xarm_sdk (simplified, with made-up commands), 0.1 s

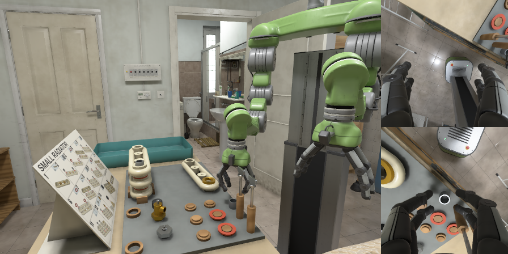R 466 -34 80, 0 0 -100, -32 95 0, 44, tips 18 -30 147, 18 30 147, -18 30 147, -18 -30 146. L 460 253 210, 0 0 -100, 0 -100 0, 126, tips 18 74 147, 18 -74 147, -18 -74 147, -18 74 147. Base. Camera 1043 424 458, -62 -75 -21, -77 64 -2
right.set_servo_cartesian([466.4, -34.5, 79.8, -179.8, -0.2, -161.3])
right.set_gripper_position(296)
right.move_thumb(18.2, -30.0, 146.9)
right.move_index(18.4, 29.9, 147.0)
right.move_middle(-18.4, 30.2, 146.7)
right.move_ring(-18.4, -30.5, 146.5)
left.set_servo_cartesian([460.1, 252.6, 210.3, -180.0, 0.1, -0.1])
left.set_gripper_position(850)
left.move_thumb(18.4, 74.0, 146.6)
left.move_index(18.4, -74.1, 146.5)
left.move_middle(-18.4, -74.1, 146.5)
left.move_ring(-18.4, 74.1, 146.5)
base.move(0.0, 0.0, 0.0)

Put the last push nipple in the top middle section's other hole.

right.set_servo_cartesian([467.0, -36.2, 80.2, -179.9, -0.2, -161.3])
right.set_gripper_position(298)
right.move_thumb(18.3, -30.2, 146.9)
right.move_index(18.4, 30.2, 147.0)
right.move_middle(-18.4, 30.0, 146.2)
right.move_ring(-18.4, -31.2, 147.1)
left.set_servo_cartesian([460.3, 253.0, 210.2, -179.9, 0.1, -0.1])
base.move(0.0, 0.1, 0.0)
